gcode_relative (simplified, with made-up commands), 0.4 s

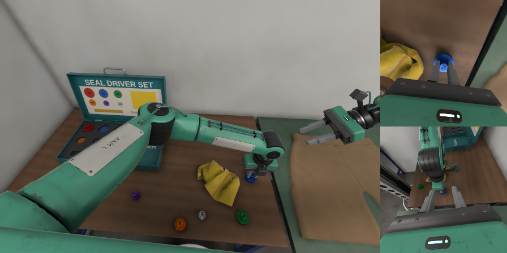R 516 -354 259, -8 82 -57, 100 9 0, 40. L 474 -226 40, -1 0 -100, 1 -100 0, 18. Base. Head 5 47. Camera 135 3 683, 68 6 -74, 9 -100 0

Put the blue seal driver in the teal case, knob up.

T1 G91 G1 X-0.3 Y-0.4 Z0.0
T2 G91 G1 X6.9 Y26.5 Z70.3 A0.0 B0.0 C0.0 S0.0
